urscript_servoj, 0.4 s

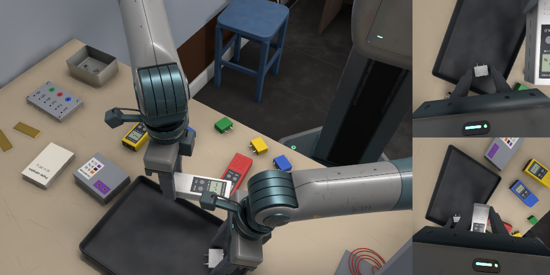R joints 112 48 -120 93 104 -77 -64, 640 -355 126, 0 0 -100, -97 -25 0, 44. L joints 85 -11 -95 51 91 -66 -6, 705 -223 29, 11 -27 -96, -92 -39 0, 55. Torso joints 640. Camera 985 -122 794, -56 -26 -78, -42 91 0
servoj([1.9614, 0.8392, -2.0908, 1.6305, 1.8154, -1.3389, -1.1240]) # right
rq_move(167) # right
servoj([1.4876, -0.1864, -1.6643, 0.8859, 1.5843, -1.1557, -0.0993]) # left
rq_move(146) # left
set_torso([0.640])

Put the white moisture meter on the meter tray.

servoj([1.8655, 0.7746, -2.0984, 1.2781, 1.8707, -1.3301, -1.1284]) # right
rq_move(187) # right
servoj([1.6289, -0.0328, -1.6251, 1.1608, 1.6382, -1.2382, 0.0233]) # left
